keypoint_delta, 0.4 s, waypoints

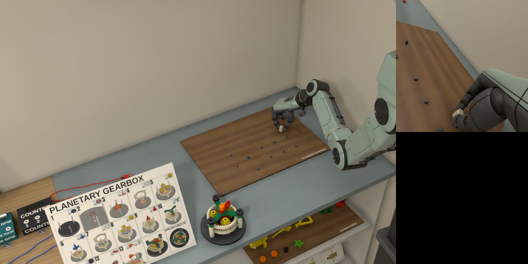R 265 1228 1491, -4 100 3, -82 -5 57, 2, tips 19 40 149, 21 70 151, 8 52 79, -14 49 71. Base. Camera 1271, -5 64 77, 100 8 0

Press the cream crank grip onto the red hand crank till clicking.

R480427463496499500503500495t501509498i501491498m500501498r500501498 B500500500
